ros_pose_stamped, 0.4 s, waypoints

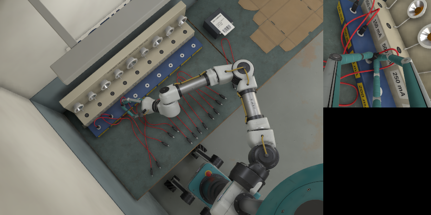R 723 -17 75, 74 42 -52, 60 -77 24, 4, tips 0 -17 197, 1 3 199, -5 1 200. Base. Camera 381 68 1525, 12 -13 -98, -76 -64 0
pose: {position: {x: 0.7225, y: -0.0170, z: 0.0748}, orientation: {x: -0.804, y: -0.336, z: -0.487, w: 0.056}}
gripper: {position: 0.0042}
thumb: {thumb_x: 0.0000, thumb_y: -0.0172, thumb_z: 0.1968}
index: {index_x: 0.0011, index_y: 0.0027, index_z: 0.1987}
middle: {middle_x: -0.0051, middle_y: 0.0013, middle_z: 0.1995}
base: {forward: 0.0000, left: 0.0000, turn_left: 0.000}

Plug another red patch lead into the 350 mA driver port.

pose: {position: {x: 0.7236, y: -0.0190, z: 0.0632}, orientation: {x: -0.806, y: -0.336, z: -0.485, w: 0.055}}
gripper: {position: 0.0795}
thumb: {thumb_x: 0.0000, thumb_y: 0.0232, thumb_z: 0.1776}
index: {index_x: -0.0499, index_y: -0.0290, index_z: 0.1577}
middle: {middle_x: 0.0501, middle_y: -0.0284, middle_z: 0.1575}
base: {forward: -0.0001, left: 0.0000, turn_left: 0.000}
